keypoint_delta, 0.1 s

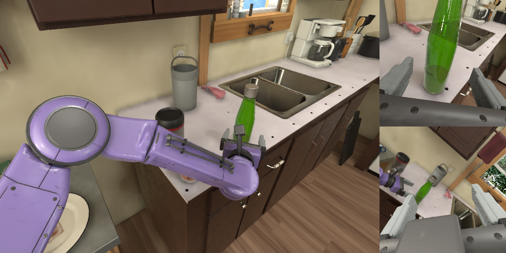R 450 84 232, -70 9 70, 43 -73 52, 94. L 172 389 468, 31 17 93, 95 0 -32, 94. Camera 1423, 0 60 80, 100 0 0

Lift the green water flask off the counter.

R500500500500500500500500500 L501503506
